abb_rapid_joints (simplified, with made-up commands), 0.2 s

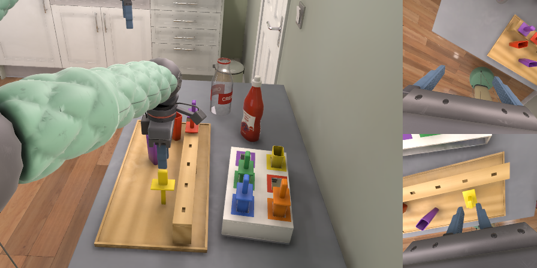R joints 130 37 -124 115 -65 71 81, 680 -123 158, 1 0 -100, -27 -96 0, 29. L joints 131 65 -107 108 112 -104 43, 657 419 332, 0 0 -100, 0 -100 0, 110. Torso joints 581. Camera 576 -799 690, 23 80 -56, 97 -25 4
T_ROB_R: MoveAbsJ [129.6,36.9,-123.8,114.9,-64.8,71.3,80.5], v10, fine, tool0;
T_ROB_R: g_MoveTo 28.5;
T_ROB_L: MoveAbsJ [131.4,65.1,-107.0,107.6,112.4,-104.5,42.8], v10, fine, tool0;
T_ROB_L: g_MoveTo 110.0;
Set_torso [581.4];

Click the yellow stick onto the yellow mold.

T_ROB_R: MoveAbsJ [129.0,36.9,-124.1,115.3,-65.3,70.9,81.2], v60, fine, tool0;
T_ROB_L: MoveAbsJ [131.3,65.1,-107.0,107.6,112.3,-104.4,42.8], v10, fine, tool0;
